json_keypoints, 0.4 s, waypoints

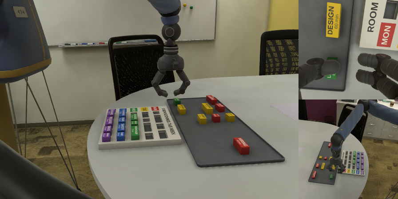R 744 -41 60, -2 0 -100, -99 -14 2, 27, tips 0 -25 159, 15 24 160, -15 24 161. Base. Camera 691 -1073 359, -4 96 -29, 100 3 -3
{"arm": {"points": [745.5, -41.4, 179.7, 766.7, -38.0, 59.4, 720.5, -44.5, 60.1], "thumb": [0.0, -25.0, 158.9], "index": [15.2, 24.1, 160.2], "middle": [-15.2, 24.0, 160.5]}, "base": [0.0, 0.0, 0.000]}

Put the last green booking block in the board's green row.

{"arm": {"points": [772.6, -3.0, 169.7, 795.6, 1.0, 49.7, 749.4, -5.8, 49.8], "thumb": [0.0, -24.7, 158.9], "index": [15.2, 23.7, 160.2], "middle": [-15.2, 23.6, 160.4]}, "base": [0.0, 0.1, 0.000]}
